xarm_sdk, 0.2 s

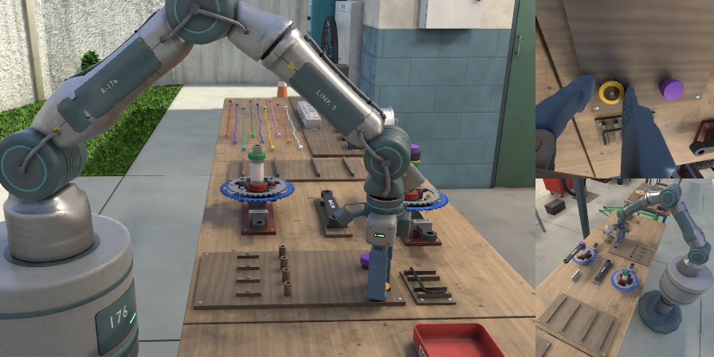R 644 105 16, 1 12 -99, 5 99 12, 46. Base. Camera 680 -838 513, -24 92 -32, 97 26 0
arm.set_servo_cartesian([643.9, 104.7, 16.4, 172.9, 0.1, 177.3])
arm.set_gripper_position(437)
base.move(0.0, 0.0, 0.0)

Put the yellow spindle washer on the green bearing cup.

arm.set_servo_cartesian([643.7, 104.2, 17.0, 172.9, 0.0, 177.3])
arm.set_gripper_position(324)
